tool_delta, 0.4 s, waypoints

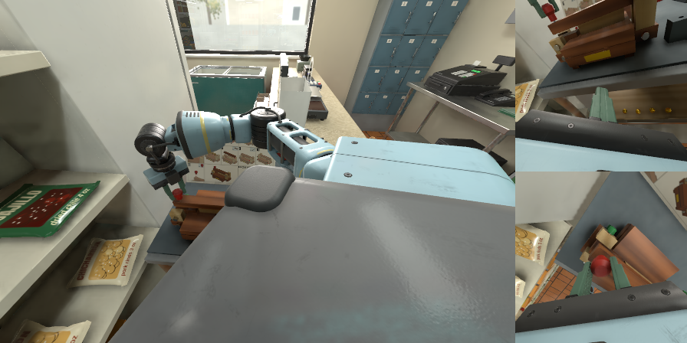R -276 445 394, 0 100 0, 68 0 73, 32. L -159 571 162, -13 37 92, 86 50 -8, 0. Base. Head -62 41. Camera 1421, 0 66 75, 100 0 0

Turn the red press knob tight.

R500500500500500602468 L501500500500499499500 B499500500
